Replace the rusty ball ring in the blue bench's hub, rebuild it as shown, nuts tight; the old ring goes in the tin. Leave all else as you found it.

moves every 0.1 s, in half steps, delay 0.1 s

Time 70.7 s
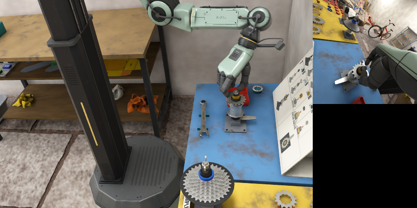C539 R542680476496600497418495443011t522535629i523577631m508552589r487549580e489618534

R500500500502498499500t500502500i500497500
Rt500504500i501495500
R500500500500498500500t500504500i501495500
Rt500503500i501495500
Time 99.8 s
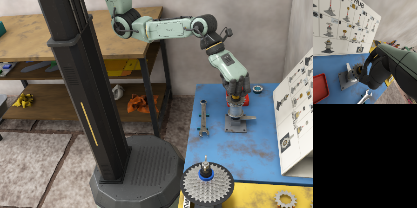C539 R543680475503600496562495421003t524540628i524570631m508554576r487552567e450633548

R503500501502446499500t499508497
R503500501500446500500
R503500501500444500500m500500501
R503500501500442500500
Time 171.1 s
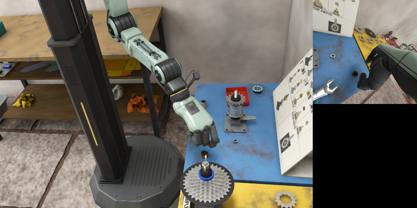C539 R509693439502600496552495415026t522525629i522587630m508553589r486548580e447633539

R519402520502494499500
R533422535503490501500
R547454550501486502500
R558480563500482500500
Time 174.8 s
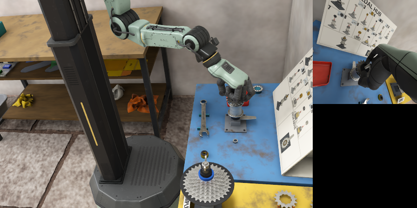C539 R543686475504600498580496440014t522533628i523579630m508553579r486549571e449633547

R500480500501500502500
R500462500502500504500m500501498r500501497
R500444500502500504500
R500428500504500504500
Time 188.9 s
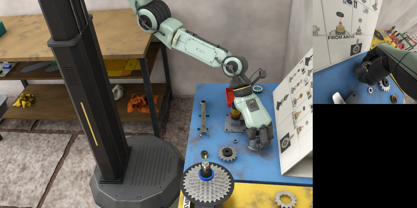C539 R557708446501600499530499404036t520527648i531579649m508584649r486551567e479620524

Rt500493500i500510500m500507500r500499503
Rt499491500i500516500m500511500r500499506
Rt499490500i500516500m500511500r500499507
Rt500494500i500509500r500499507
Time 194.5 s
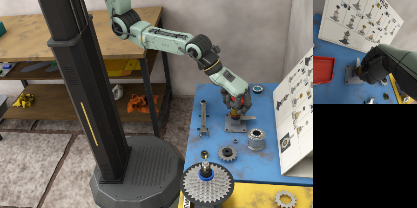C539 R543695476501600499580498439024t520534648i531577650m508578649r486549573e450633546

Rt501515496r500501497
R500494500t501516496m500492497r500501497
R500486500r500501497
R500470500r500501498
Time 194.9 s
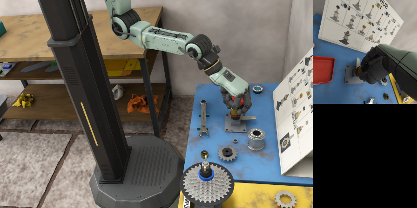C539 R543695476501600499580498439024t520534648i531576650m508578650r486550570e450633546

R500456500
R500432500
R500410500
R500408500
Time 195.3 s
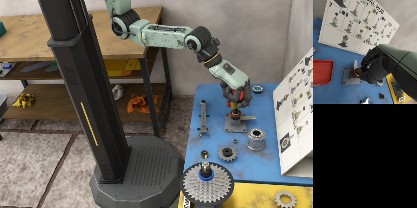C539 R543683476501600499580498439024t520534648i531576650m508578650r486551568e450633546

R501418502
R512438505500498500500
R528460511500494500500
R552478523500490500500
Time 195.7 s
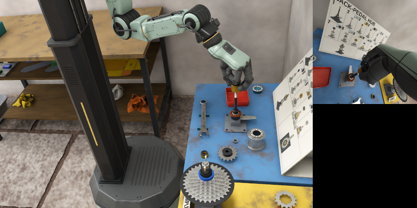C539 R544668477502600498580498440024t520534648i531576650m508578650r486551568e452633545

R573490535501486502500
R576500536500486500500
R566510530502488499500
R550534524502490499500
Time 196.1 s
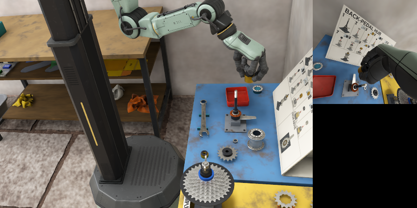C539 R558666483501600499585498447024t520534648i531576650m508578650r486551568e460631542

R538558519499492498500
R524580513499494498500
R514592506
R505598502
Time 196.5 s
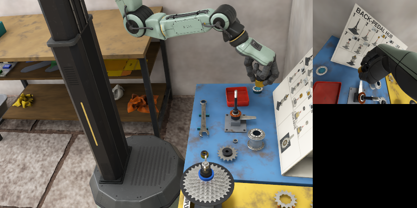C539 R567680488501600499588499453024t520534648i531576650m508578650r486551568e464630541

R498598501
R496590500
R497580499
R497558499
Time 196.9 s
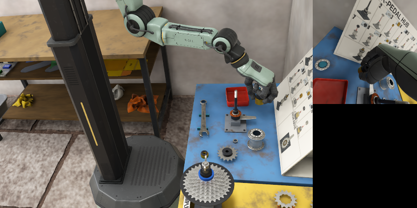C539 R568699488501600499588499453024t520534648i531576650m508578650r486551568e465630541

R498536501
R498520501
R498514501
R499508498
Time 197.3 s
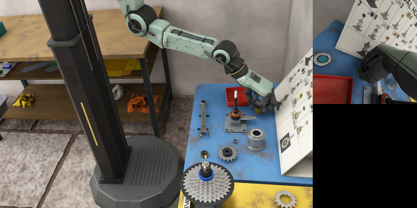C539 R568709488501600499588498453024t520534648i531576650m508578650r486551568e466629540

hold
R500498500
hold
R498500501t501513497i498493498m500493498r500501499
Rt500505499i499497499m500497499r500501500
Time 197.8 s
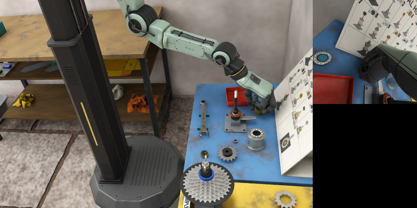C539 R568709488502600499588498453025t520534648i531577650m508578650r486551567e466629540

Rt500499500i500501500m500501500r500499500
R500500500r500499501
Rt500499500i500501500m500501500
Ri500501500m500501500
Rt500498500i500503500m500503500
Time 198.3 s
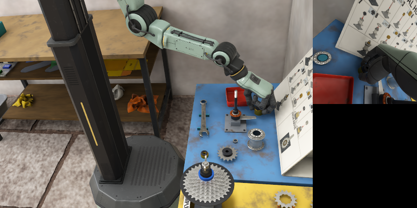C539 R568709488502600499588498453028t520532648i531578650m508580650r486551568e466629540

Rt500493500i500508500m500507500r500499503
Rt500490500i500511500m500509500r500499506
Rt500490500i500511500m500509500r500499506
Rt500494500r500499507
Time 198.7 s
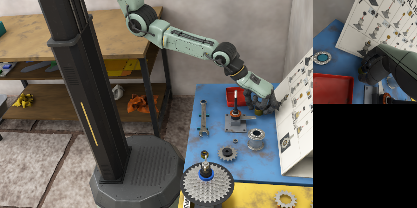C539 R568709488502600499588498453041t520526649i531586650m508586650r486550571e466629540

Rr500499506
hold
Ri499500500
R500496500
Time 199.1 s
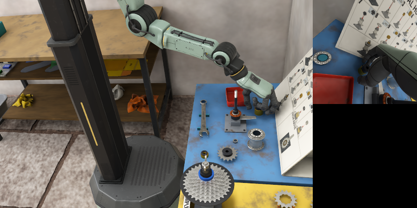C539 R568709488502600499588498453053t519520649i531592650m508592650r486548579e466629540

R500478500
R500454500
R500426500
R498406501
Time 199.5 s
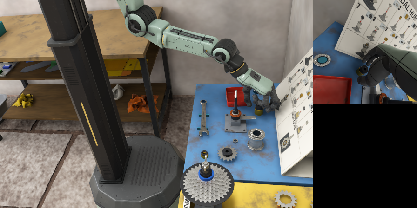C539 R568702488502600499588498453053t519520649i530592650m508592650r486548579e464630541

R497396499
R494394496
R482400491501504502500
R470412484502506504500
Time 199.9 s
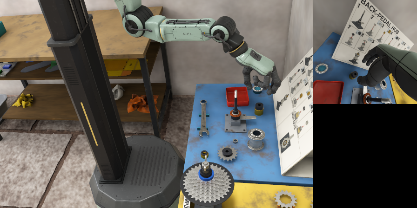C539 R567682487502600499588497453053t519520649i530592650m508592650r486548579e463630542

R452440475504510503500
R435468468504512503500
R423490462503514505500
R420502460503516505500
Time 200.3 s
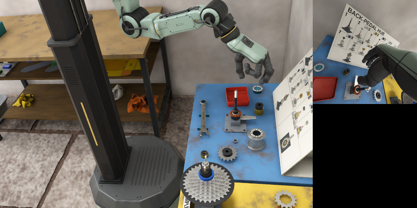C539 R557668483501600500585499447053t520520649i530592650m508592650r486548579e459631542

R438518470502512504500
R465532484501506502500
R487556493499504503500
R498580496
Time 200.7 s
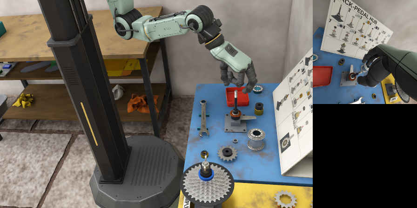C539 R544671476499600502580502440053t520520649i530592650m508592650r486548579e453633544

R501596502
R501598502
R498578501
R500554500
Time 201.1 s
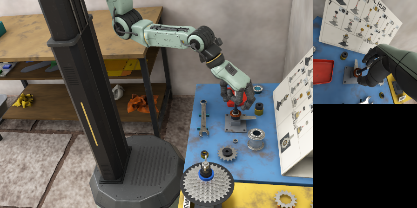C539 R543691476498600502579503439053t520520649i530592650m508592650r486548579e452633545

R500536500
R500524500
R500514500
hold
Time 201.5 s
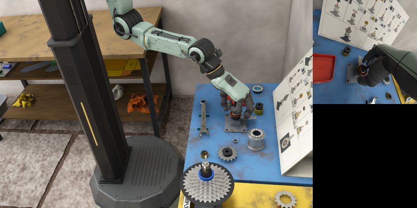C539 R543700476498600501579502439053t520520649i530592650m508592650r486548579e452633545

hold
Rt500501500i500498500m500498500
Rt500505500i500495500m500495500
Ri500495500m500495500
Rt500505500i500495500m500495500
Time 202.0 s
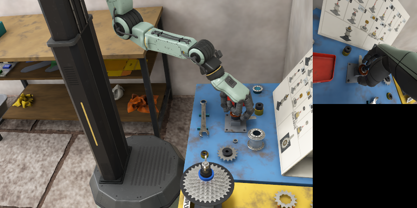C539 R543701476498600501579502439050t520521649i530590650m508590650r486548579e452633545

Rt500504500i500494500m500495500
Rt500503500i500494500m500495500
Rt500504500i500494500m500495500
Rt500504500i500499500m500499500
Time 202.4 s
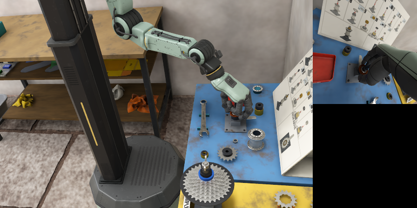C539 R543701476498600501579502439037t520527649i531583650m508583650r486548579e452633545

Rt500501500i500498500m500499500
Rt500504499i500496499m500497499r500500499
Rt500508498i500494498m500495498r500500496
Rt501509498i499493498m499494498
Rr500500496
